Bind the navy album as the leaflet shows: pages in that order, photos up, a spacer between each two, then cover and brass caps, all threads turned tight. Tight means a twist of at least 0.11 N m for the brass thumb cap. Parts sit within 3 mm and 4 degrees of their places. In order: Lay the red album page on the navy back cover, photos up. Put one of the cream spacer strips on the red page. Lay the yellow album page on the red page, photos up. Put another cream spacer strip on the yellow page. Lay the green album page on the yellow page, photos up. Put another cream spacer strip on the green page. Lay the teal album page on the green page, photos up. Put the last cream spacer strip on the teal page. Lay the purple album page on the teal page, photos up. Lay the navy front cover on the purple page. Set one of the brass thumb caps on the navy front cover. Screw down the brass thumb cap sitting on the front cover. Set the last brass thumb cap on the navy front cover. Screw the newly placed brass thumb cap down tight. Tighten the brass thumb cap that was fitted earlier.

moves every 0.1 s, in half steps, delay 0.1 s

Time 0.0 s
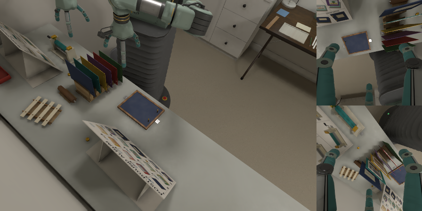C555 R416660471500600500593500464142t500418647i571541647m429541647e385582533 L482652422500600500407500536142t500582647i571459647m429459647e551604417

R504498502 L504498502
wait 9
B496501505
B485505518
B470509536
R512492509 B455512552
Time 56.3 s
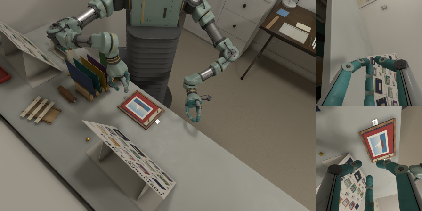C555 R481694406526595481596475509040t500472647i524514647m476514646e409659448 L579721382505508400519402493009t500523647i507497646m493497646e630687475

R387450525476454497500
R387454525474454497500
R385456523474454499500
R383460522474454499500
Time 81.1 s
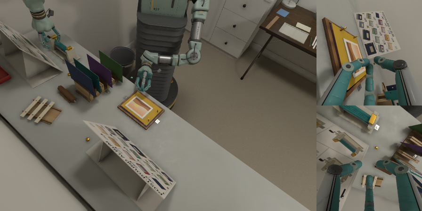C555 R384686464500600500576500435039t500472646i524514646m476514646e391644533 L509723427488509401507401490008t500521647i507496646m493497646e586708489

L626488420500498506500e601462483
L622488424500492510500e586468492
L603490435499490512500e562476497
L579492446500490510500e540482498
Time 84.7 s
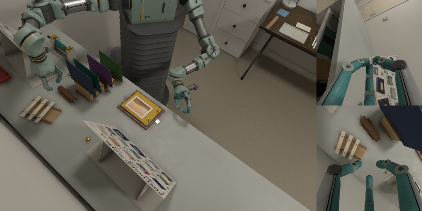C555 R403688398500600500593500464039t500472646i524514646m476514646e388644466 L568721395525508403515401496008t500521647i507497646m493497646e609699493

R449592486
R443606483
R439614481
R439616481
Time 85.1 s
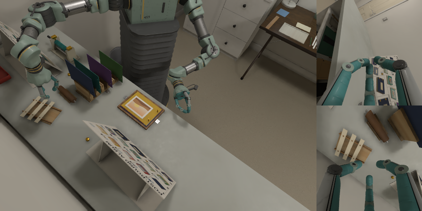C555 R395703395500600500593500464039t500472646i524514646m476514646e387648466 L568721395525508403515401496008t500521647i507497646m493497646e609699493

R441610483
R445600485
R455580488
R466558492
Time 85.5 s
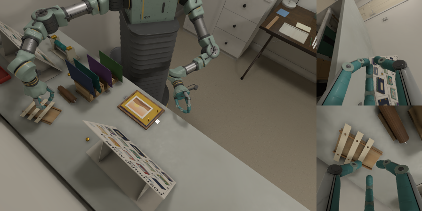C555 R386720392501600500593500464039t500472646i524514646m476514646e390654463 L568721395525508403515401496008t500521647i507497646m493497646e609699493

R480534497
hold
R498502502
hold
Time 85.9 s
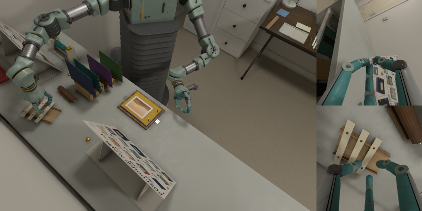C555 R383726391500600500593500464039t500472646i524514646m476514646e392657461 L568721395525508403515401496008t500521647i507497646m493497646e609699493

hold
R502504502
R502512502
R502526502
R502538504500500502500
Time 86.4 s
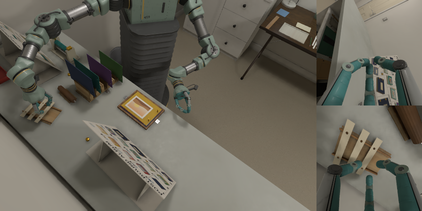C555 R383728391500600500593500464039t500472646i524514646m476514646e392657461 L568721395525508403515401496008t500521647i507497646m493497646e609699493

R502544504
R502546504
R502536502
R502524502
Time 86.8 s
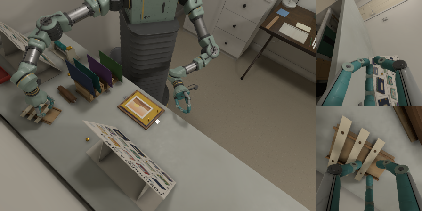C555 R383734391500600500593500464039t500472646i524514646m476514646e393660460 L568721395525508403515401496008t500521647i507497646m493497646e609699493

R502512504
hold
hold
hold
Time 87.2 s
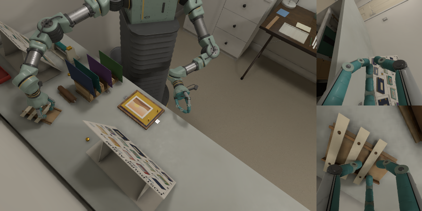C555 R383738391499600500593501464039t500472646i524514646m476514646e394662459 L568721395525508403515401496008t500521647i507497646m493497646e609699493

Rt500504500i497498500m503498500
Ri496498500m504497500
Rt500504500
Rt500504500i496498500m504497500
Rt500504500i496498500m504498500
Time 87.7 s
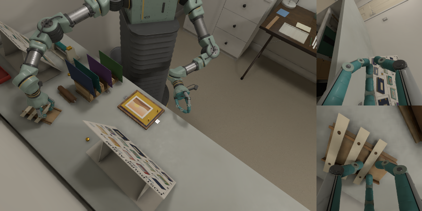C555 R383738391499600500593501464032t500476646i521512646m479512647e394662459 L568721395525508403515401496008t500521647i507497646m493497646e609699493

Rt500504500i496498500m504498500
Rt500504500i496498500m504498500
Rt500504500i496498500m504498500
Rt500504500i496498500m504498500
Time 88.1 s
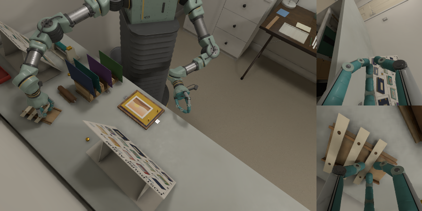C555 R383737391499600500593501464022t500481646i516510646m484509647e394662459 L568721395525508403515401496008t500521647i507497646m493497646e609699493

Rt500504500i496497500m504497500
Rt500504500i496497500m505497500
Rt500504500i496497500m499500500
Rt500499500i495496500m499500499
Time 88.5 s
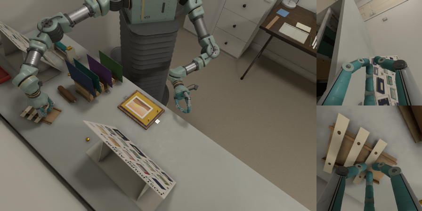C555 R383737391499600500593501464015t500484647i513508647m487508647e394662459 L568721395525508403515401496008t500521647i507497646m493497646e609699493

Ri495496499
Ri494495499
Rt500504499i496496497m503498499
Rt500508497i492494494m508495496
